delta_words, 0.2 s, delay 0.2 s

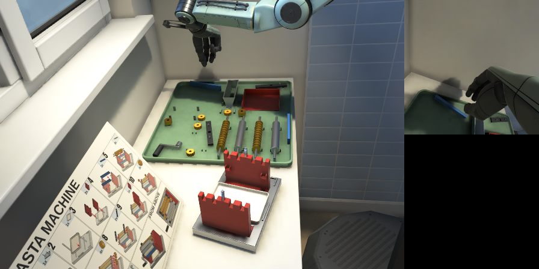R -49 587 1283, -1 100 -1, 45 1 89, 16, tips 19 39 149, 30 73 150, 8 74 150, -14 48 80. Base. Camera 720, -7 59 81, 99 11 0

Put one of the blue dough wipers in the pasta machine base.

R down 36 close 1t500500500i501500500m500500500r500500500 B500500500
